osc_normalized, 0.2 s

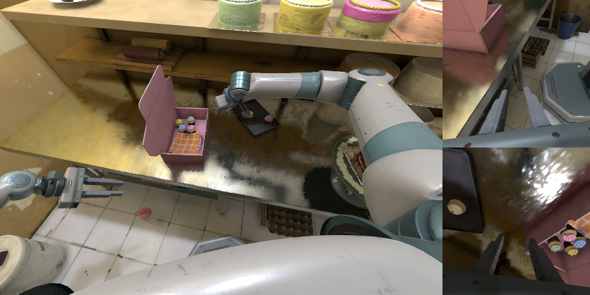R 712 -140 121, 50 12 -86, -25 97 -1, 53. L 445 335 38, 10 -70 -70, -99 -14 0, 33. Base. Head -12 54. Camera 126 -13 661, 57 -12 -81, -20 -98 0

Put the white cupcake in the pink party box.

[-0.013, -0.175, -0.020, -0.018, 0.035, -0.219, 0.17, 0.000, 0.000, 0.000, 0.000, 0.000, 0.000, 0.48, 0.000, 0.000, 0.000, 0.000, 0.000]
